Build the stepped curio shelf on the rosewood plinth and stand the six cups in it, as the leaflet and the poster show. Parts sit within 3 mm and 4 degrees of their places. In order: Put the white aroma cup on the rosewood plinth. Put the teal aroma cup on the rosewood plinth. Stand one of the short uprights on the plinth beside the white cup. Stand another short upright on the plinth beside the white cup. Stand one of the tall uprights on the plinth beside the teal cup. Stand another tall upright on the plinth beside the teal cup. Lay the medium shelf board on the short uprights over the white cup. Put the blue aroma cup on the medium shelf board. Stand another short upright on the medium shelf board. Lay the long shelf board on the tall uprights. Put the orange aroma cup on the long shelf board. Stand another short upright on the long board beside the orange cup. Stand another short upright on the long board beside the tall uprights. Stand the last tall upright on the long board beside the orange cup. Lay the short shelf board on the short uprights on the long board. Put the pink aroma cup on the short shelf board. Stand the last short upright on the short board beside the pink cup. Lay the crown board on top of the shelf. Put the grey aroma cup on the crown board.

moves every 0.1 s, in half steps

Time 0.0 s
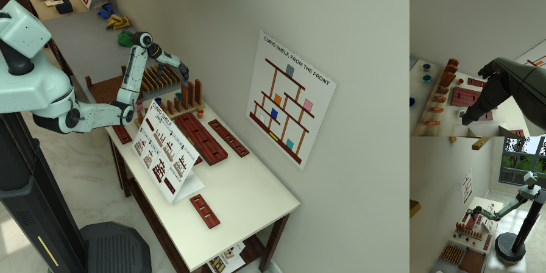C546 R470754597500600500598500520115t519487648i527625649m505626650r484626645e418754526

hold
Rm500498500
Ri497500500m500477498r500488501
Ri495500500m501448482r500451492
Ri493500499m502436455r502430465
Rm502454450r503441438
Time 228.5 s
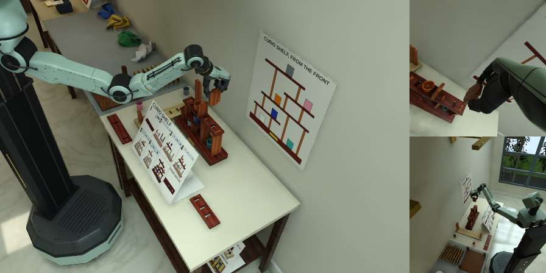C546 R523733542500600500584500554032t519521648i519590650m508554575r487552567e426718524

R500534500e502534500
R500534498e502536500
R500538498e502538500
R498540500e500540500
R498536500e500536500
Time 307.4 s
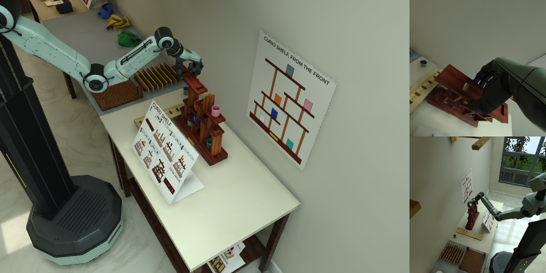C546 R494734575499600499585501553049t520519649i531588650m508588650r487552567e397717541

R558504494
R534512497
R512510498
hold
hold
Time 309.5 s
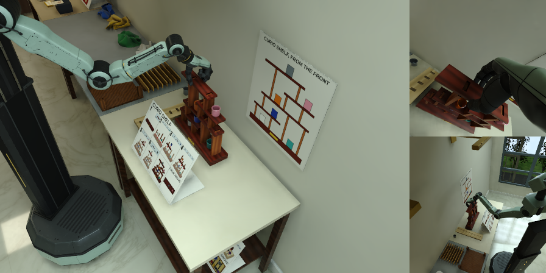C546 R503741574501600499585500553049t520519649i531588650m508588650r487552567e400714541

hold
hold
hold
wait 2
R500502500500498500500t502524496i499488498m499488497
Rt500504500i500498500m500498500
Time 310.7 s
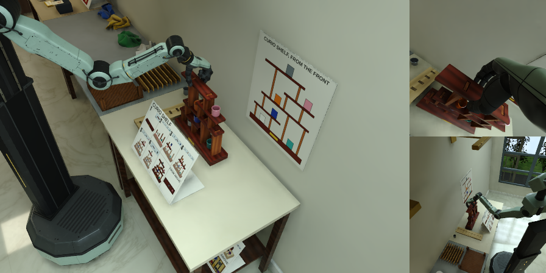C546 R503742574501600499584500554054t520516648i531590650m508590650r487552567e400714541

Rt500495500i500508499m500508499r500498505
Rt500493501i500510500m500510500r500496508
Rt500493500i500510500m500510500r500497509
Rt500494500i500508500m500508500r500499507
Rt500497500
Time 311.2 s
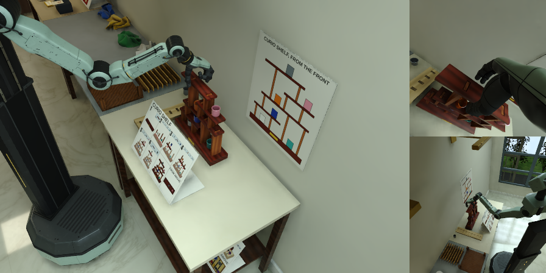C546 R503742574501600499584500554076t520508649i531603650m508603650r487548577e400714541

Rr500500503
hold
R500492500
R500474500
R500462500
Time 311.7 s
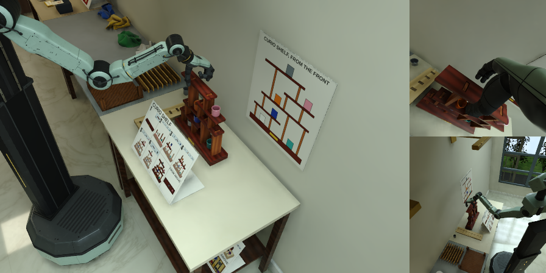C546 R503739574501600499584500554080t520506649i531605650m508605650r487548580e401713541

R498466500
R498476500
R500486500
hold
hold
hold
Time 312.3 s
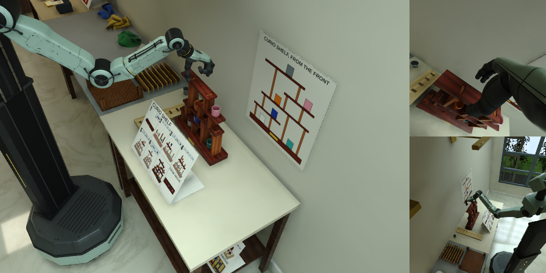C546 R503734574501600499584500554080t520506649i531605650m508605650r487548580e402712541

Rt500499500i499502501m500497499
Rt500494500i496508501m498476491
Rt500487500i493511501m498456471
Rt500483499i493516498m500456452
Rt500487498i493511497m502474453
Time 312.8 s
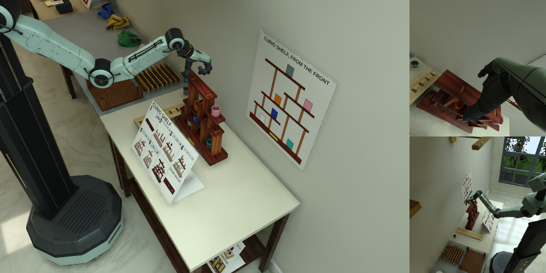C546 R503734574501600499584500554079t519491648i523621650m507557609r487548580e402712541

Ri495506498
hold
Rt500499500m500499496
hold
Rt500505501
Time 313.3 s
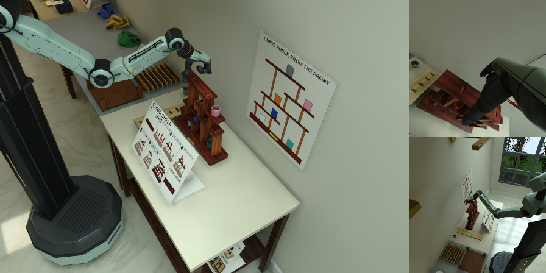C546 R503734574501600499584500554083t519487647i519625648m508552589r487548580e402712541

R496492508t500510501i500496501
R487480522t500512501i500493502
R472484545t500511500i500491501
R455498568t500511500i500490500
R447512582t500511500i500490500
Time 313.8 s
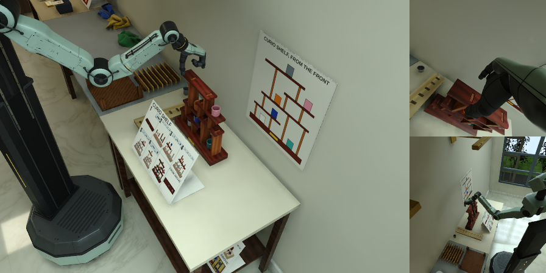C546 R496732586501600499584500554058t520505649i519612650m508552589r487548580e399714546

R447518586t500507500i500490500
R451524588500498502500t500507500i500490500
R455526588t500503500i500499500
R463528591t501514499i501490500m500500498r500500498
R470528595t500501500i500498500m500500501r499500500
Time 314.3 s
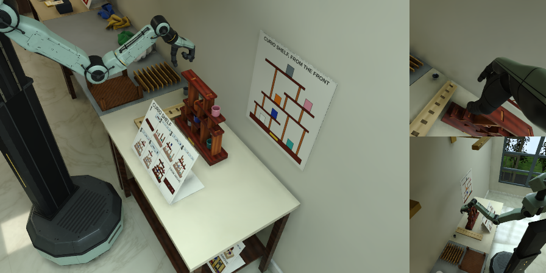C546 R483739611500600499584501554039t520518648i520599650m508552588r487549579e391718556

R480528597t500499500i500496500m500500501r500500501
R488526600502498500500r500500501
R496526600
R502526598
R508526596
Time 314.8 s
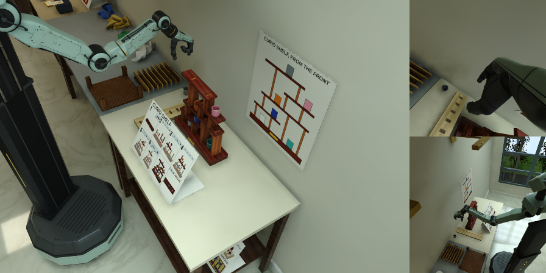C546 R482747638499600499584502555042t520514649i520599650m508552590r487548580e391712570

R513522593
R515520585502498498500
R513518577
R514514565
R510510548
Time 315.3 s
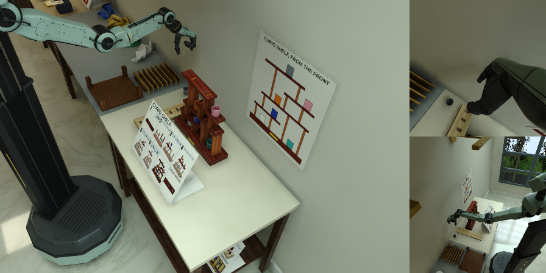C546 R485752659499600499583502556042t520514648i520599650m508552590r487548580e396696584

R507506530
R503502514
hold
hold
hold
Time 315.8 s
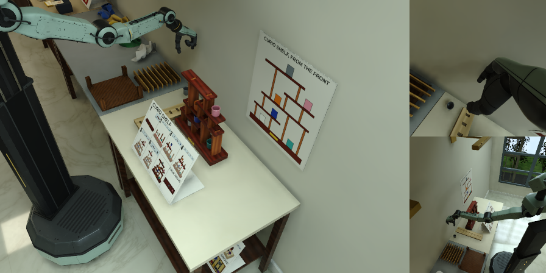C546 R486753662500600500583501556042t520514648i520599650m508552590r487548580e398691586

hold
hold
R500502498
R500510498e500512498
R500518500e500524500
R500528500e500532500
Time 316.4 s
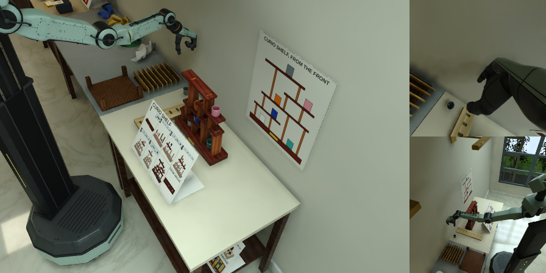C546 R486755662500600500583500556042t520514648i520599650m508552590r487548580e398694586

R500536500e500538500
R500544500e500542500
R500550500e500544500
R500552500e500542500
R500548500e500542500
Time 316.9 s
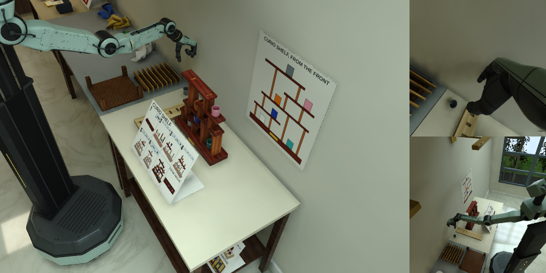C546 R486768662500600500583501556042t520514648i520599650m508552590r487548580e398705586

R500544500e500544500
R500542500e500544500
R500542500e500544498
R500542500e500544500
R500544498e498546498
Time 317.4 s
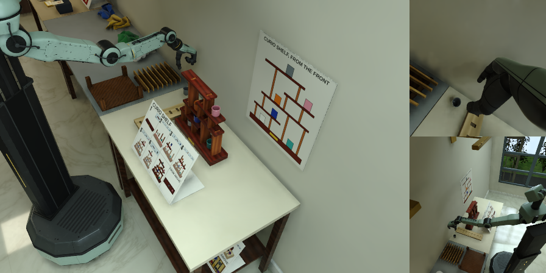C546 R486780662500600500583500556042t520514648i520599650m508552590r487548580e398717586

R500544498e498544498
R500540500e500542500
R500542500e500542500
R500540500e500544500
R500542500e498544500
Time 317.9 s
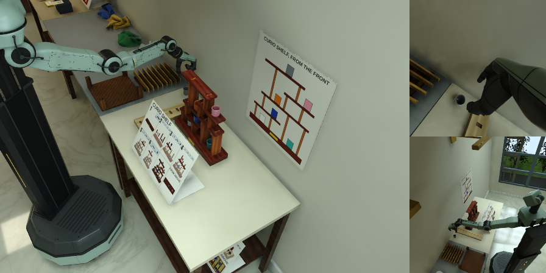C546 R486792662500600500583500556042t520514648i520599650m508552590r487548580e398729586

R500542500e498544500
R498544500e498544500
R500542500e500542500
R500540500e500544500
R500542500e500544500
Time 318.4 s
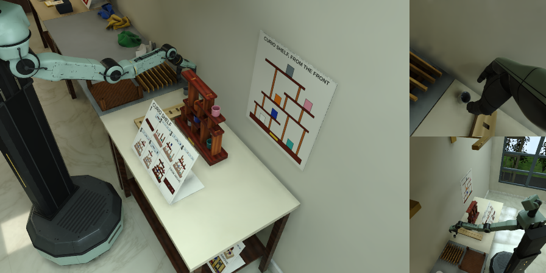C546 R486804662500600500583500556042t520514648i520599650m508552590r487548580e398741586

R500544500e500544500
R500540500e500544500
R500532498e498546498
R500524498e498538498
R500516500e498520500
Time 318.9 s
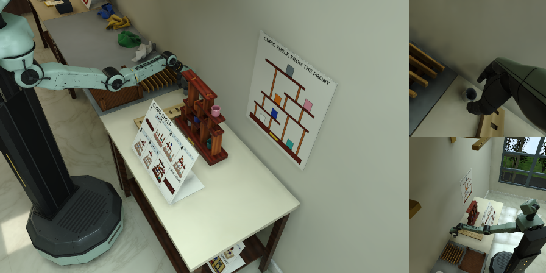C546 R486814662500600500583500556042t520514648i520599650m508552590r487548580e398753586

hold
hold
hold
hold
R500524498t500502500i500499500
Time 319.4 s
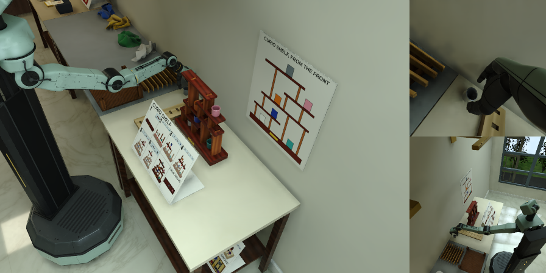C546 R486815662500600500583500556042t520514648i520599650m508552590r487548580e398754586

R498546498t500506500i500495500
R498548500t500509500i500492500
R500536500t500511500i500490500
R500520500t500511500i500489500
Rt499509500i500489500
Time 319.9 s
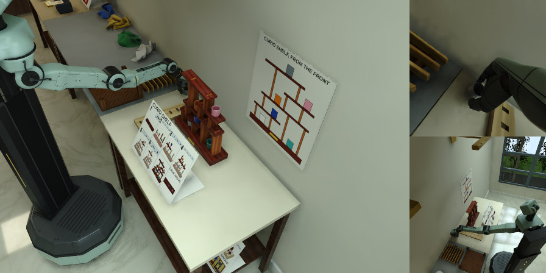C546 R486825662499600500583501556025t520526649i520588650m508552590r487548580e399751587

Rt500509500i501489500
Rt500505500i500497500
Rt501502499i501495498m500500499r500500499
Rt501506498i501490497m500500496r500500497
Rt502510497i502486496r500500496
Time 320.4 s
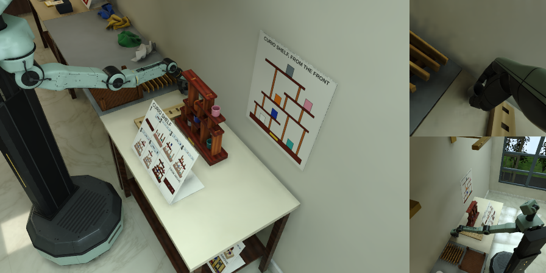C546 R486825662500600500583500556019t519528649i520581650m508552588r487549578e399752587

Rt501512497i501489497m500500496
Rt501513497i501489497m500500496r500500497
Ri501489498m500500496r500500497
R500496498m500500496r500500497
R500472500m500500496r500501497
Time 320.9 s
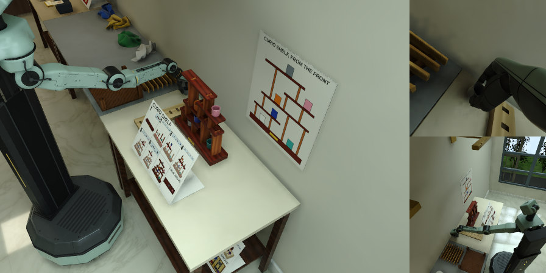C546 R486825662500600500583500556018t519529648i520581650m508552582r487549573e399752587

R500446500i502488497m500500496r500501497
R500418500
R498400498m500501497r500501497
R500390500
R500388500
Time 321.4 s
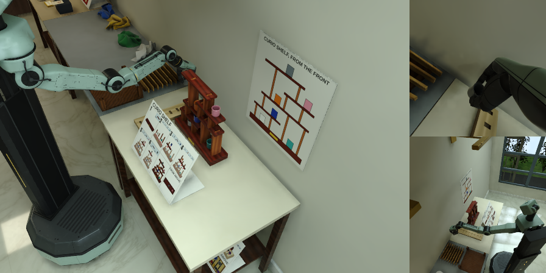C546 R486802662500600500583500556018t519529648i520581650m508553576r487550569e398754586

R502388496m500501499r500501499
R502390490
R505390480
R507392470500498500500
R509396460
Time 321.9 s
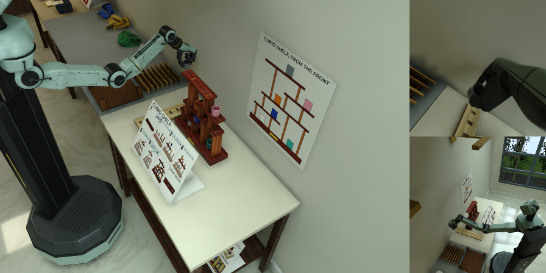C546 R487772658501600500583499556019t519529648i520581650m508554575r486551568e402747587

R512402448500498502500
R514408436
R519416429498498502500
R521426421498496502500
R521432413
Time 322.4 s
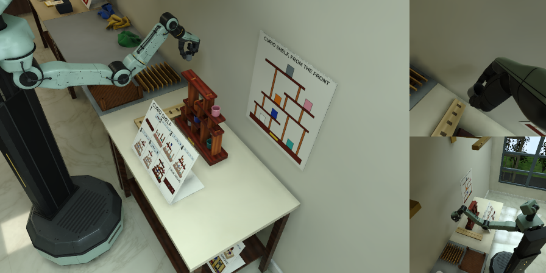C546 R491748641500600500582499558019t519529648i520581650m508554575r486551568e410740581

R521440407500498502500
R524444405500496500500
R524450403
R524454399498498502500
R524460397498496502500
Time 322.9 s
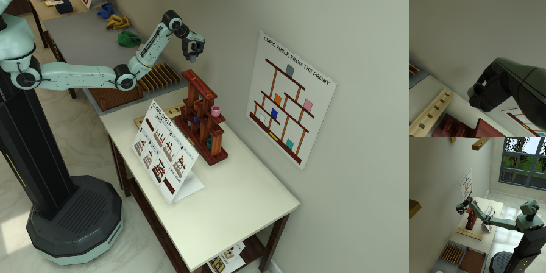C546 R497733615501600500580499560019t519529648i520581650m508554575r486551568e418736568

R524468397
R524478395500496502500
R526482393
R524488393500498500500
R524494395500496500500t502512498
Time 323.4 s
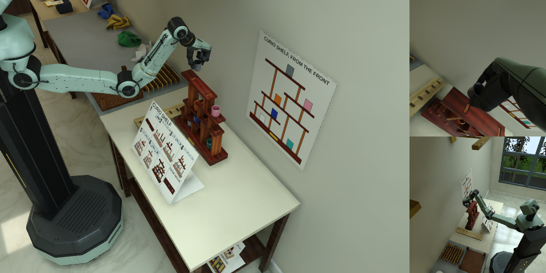C546 R503727585500600500578499563019t519529648i520581650m508554575r486551568e425733550

R522504403
R519510415500498502500
R514518440
R509520466
R502516488
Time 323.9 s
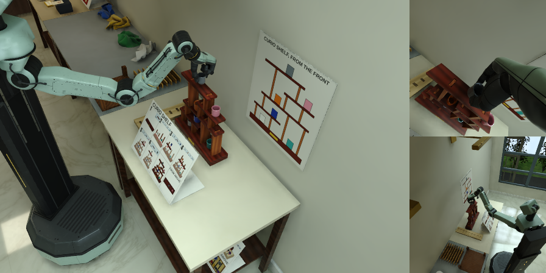C546 R508731565499600501577500564019t520529648i520581650m508554575r486551568e427733537

R500504498498500498500
hold
hold
hold
R500508500
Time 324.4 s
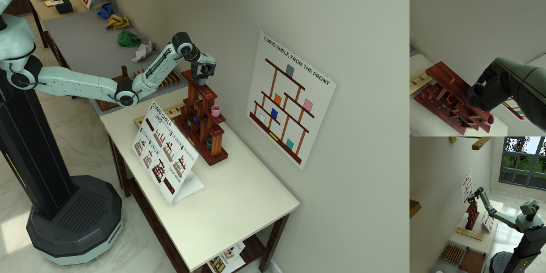C546 R508731565500600500577500564019t520529648i520581650m508554575r486551568e427734537

R498516502498500498500
R498516502
R500512500
R500506500
hold
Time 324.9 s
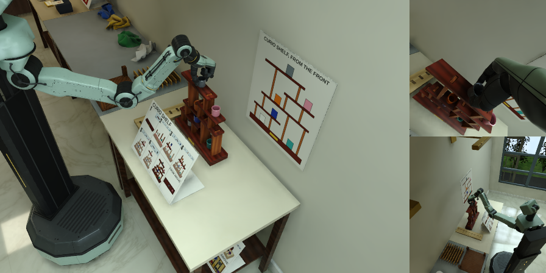C546 R508735565501600499577500564019t520529648i520581650m508554575r486551568e426737537

hold
hold
hold
Rt501506499i501494499
Rt501500500i500499500
Rt500499500i500501500
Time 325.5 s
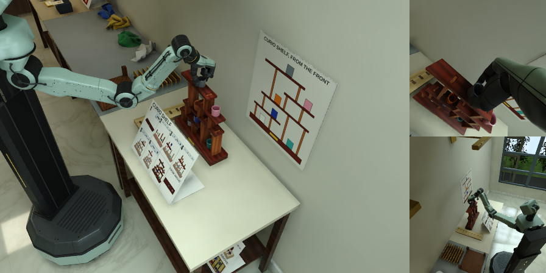C546 R508735565501600499577500564021t520528649i520582650m508554575r486551568e426737537

hold
Rt500499500i500501500
Rt500499500i500501500
Rt500495500i500505500m500500501r500500501
Rt500492500i500509500m500499506r500498505
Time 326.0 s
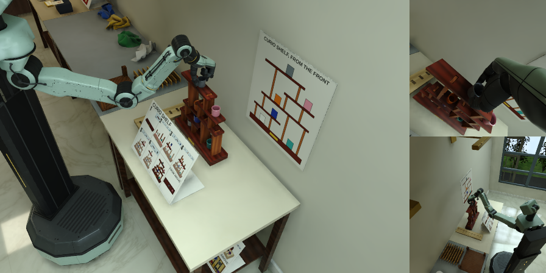C546 R508735565501600499577500564026t520525649i520586650m508554576r486551568e426737537

Rt499490500i499511500m500499507r500499506
Rt500489500i499511500m500500507r500499507
Rt500489500i499511500m500500507r500499506
Rt500490500i500511500m500499506r500499505
Ri500507500m500499505r500499503
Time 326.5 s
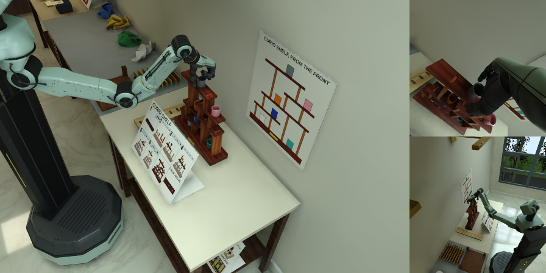C546 R508735565501600499577500564051t519508649i519604650m508553588r487549578e426737537

hold
Rr500500501
hold
R500490500
R500470500
R500454498
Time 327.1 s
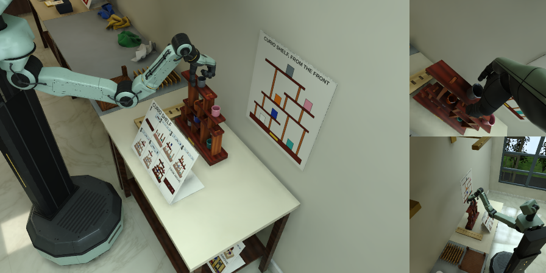C546 R508733565501600499577500564053t519507649i519605650m508552589r487549580e426735537

R502448494
R511442482
R521436467
R528434453
R532434447
